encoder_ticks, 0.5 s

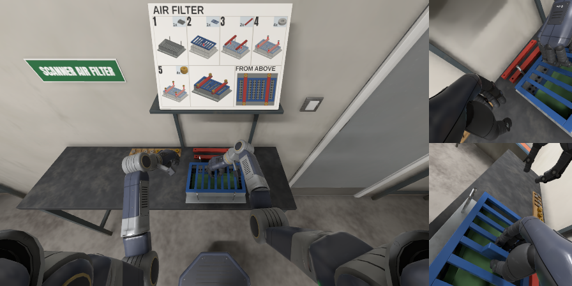R joints -18 34 14 51 32 -81 -86, 509 -3 78, -2 4 -100, 4 100 4, 13, tips 14 30 125, 23 57 125, 5 58 125, -11 58 122, -28 55 109. L joints -2 10 11 100 18 -74 -29, 501 194 172, 6 -3 -100, -94 35 -7, 26, tips 15 -27 124, 21 -67 125, 4 -68 125, -12 -68 122, -27 -70 109. Torso joints 790. Base. Head 0 49. Camera 112 1 789, 66 0 -75, 0 -100 0
1846,2434,2208,2629,2410,1130,1074,13,14,30,125,23,57,125,5,58,125,-11,58,122,-28,55,109,2028,2162,2173,3185,2254,1207,1714,26,15,-27,124,21,-67,125,4,-68,125,-12,-68,122,-27,-70,109,790,0,0,2048,2049,2602

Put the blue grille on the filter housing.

1846,2434,2209,2629,2410,1131,1074,38,15,19,125,22,73,125,5,74,125,-12,73,122,-27,76,110,2028,2163,2173,3185,2254,1207,1714,26,15,-27,124,21,-67,125,4,-68,125,-12,-68,122,-27,-70,109,790,0,0,2048,2048,2602
